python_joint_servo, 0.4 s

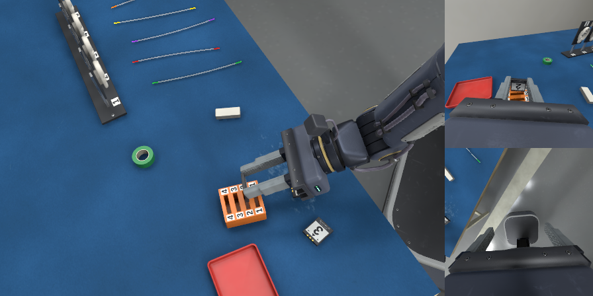R joints -29 34 10 81 -22 79 45, 446 6 222, 0 0 -100, 0 -100 0, 110. L joints 25 31 -5 128 6 -58 156, 491 442 87, 80 48 -35, 47 -87 -10, 34. Torso joints 442. Camera 315 760 794, 29 -43 -85, -91 -39 -12
right.servo_j([-0.503, 0.599, 0.179, 1.415, -0.382, 1.375, 0.783])
right.gripper.move(0.110)
left.servo_j([0.444, 0.533, -0.079, 2.230, 0.113, -1.020, 2.726])
left.gripper.move(0.034)
torso.move(0.442)

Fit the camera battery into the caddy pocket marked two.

left.servo_j([0.510, 0.611, 0.002, 2.222, 0.160, -1.158, 2.804])
left.gripper.move(0.023)
